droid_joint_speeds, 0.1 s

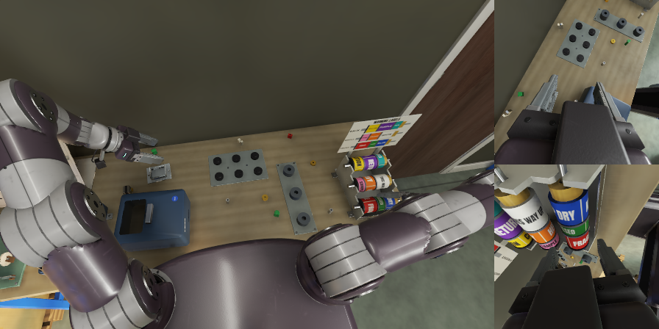R joints 79 80 -2 74 -142 -62 151, 252 -548 102, 46 49 -74, -84 -3 -54, 75. L joints 21 42 10 95 -127 -53 42, 500 205 277, 17 -62 -76, -97 -26 -1, 69. Torso joints 893. Base. Camera 11 -14 904, 53 -9 -85, -16 -99 0

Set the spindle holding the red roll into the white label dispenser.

[0.22, -0.37, -0.06, 0.18, -0.22, -0.27, 0.06, 0.21, -0.01, 0.00, 0.00, -0.01, 0.00, 0.00, 0.01, 0.27, -0.001, 0.000, 0.000, 0.00]
